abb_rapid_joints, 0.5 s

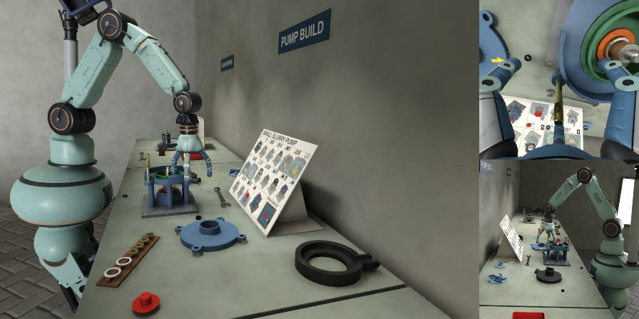R joints 31 25 111 4 39 -109, 393 -235 975, 1 0 -100, 26 97 0, 127, tips 0 -72 146, 62 36 147, -62 36 147. Torso joints 312. Base. Camera 283 -1247 1258, 27 94 -22, 96 -27 1
MoveAbsJ [30.7,25.0,111.2,4.2,39.4,-109.0], vmax, fine, tool0;
g_MoveTo 127.1;
Set_thumb [0.0,-71.7,146.3];
Set_index [61.8,35.9,146.6];
Set_middle [-62.0,35.7,146.6];
Set_torso [312.0];
Set_base [0.0,0.0,0.0];

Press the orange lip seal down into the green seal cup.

MoveAbsJ [30.7,25.7,111.3,4.4,38.4,-109.1], vmax, fine, tool0;
g_MoveTo 126.8;
Set_thumb [0.0,-72.1,146.7];
Set_index [62.3,35.4,146.9];
Set_middle [-62.1,35.6,146.5];
Set_base [0.0,-0.1,0.0];
